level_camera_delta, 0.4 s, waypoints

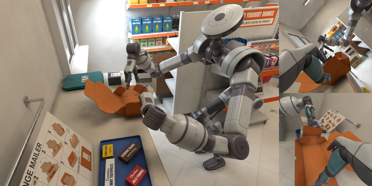R -70 575 1088, 11 99 -12, -47 -6 -88, 85, tips 21 -14 152, 21 129 153, 9 54 93. L -3 564 791, -29 75 59, 4 63 -78, 28, tips 22 -24 153, 22 -91 155, 9 -54 93. Base. Camera 1509, -2 52 86, 100 3 0

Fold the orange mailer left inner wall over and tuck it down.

R477497540459533463501t500500500i500500500m500500500 L500505495501500500499t500500500i500500500m500500500 B500500500
